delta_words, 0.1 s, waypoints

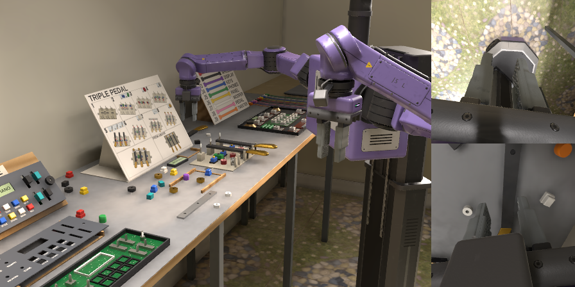R -108 513 2008, 0 100 0, -99 0 15, 36. L 235 332 1004, 0 100 0, -76 0 65, 27. Base. Camera 597, 0 30 96, 100 0 0

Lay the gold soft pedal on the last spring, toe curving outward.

R left 6 down 9 away 8 cw 10 L right 1 up 1 near 1 cw 1 B500500500
